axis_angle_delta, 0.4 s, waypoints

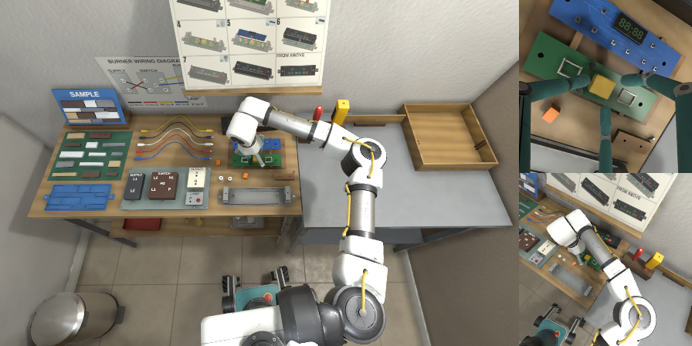R 616 -75 53, 22 -17 -96, -15 -98 14, 46, tips 0 -29 200, 25 15 200, -25 15 200. Camera 107 -15 953, 43 -6 -90, -15 -99 0

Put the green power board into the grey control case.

position: 0.2 0.1 -2.2; rotation: 0.91 -0.40 -0.11 0.5; gripper: 4.6; thumb: 0.0 0.0 0.0; index: 0.0 0.0 0.0; middle: 0.0 0.0 0.0
